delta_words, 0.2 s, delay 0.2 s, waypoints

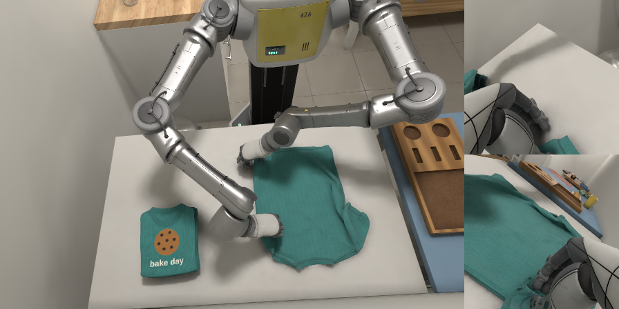R 38 921 185, 2 100 0, 100 -2 9, 7, tips 17 41 132, 24 63 134, 7 66 134, -11 63 132. L 4 922 434, 6 100 1, 99 -6 9, 30, tips 15 -26 134, 25 -72 135, 6 -73 135, -11 -75 131. Base. Camera 938, -7 89 44, 100 8 0

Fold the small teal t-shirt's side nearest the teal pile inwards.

R left 1 down 2 tipaway 0 open 13t498491501i500506501m500504501r500506500 L down 2 tipaway 0 close 21t502480495i499508498m500505499r500506500 B499500500
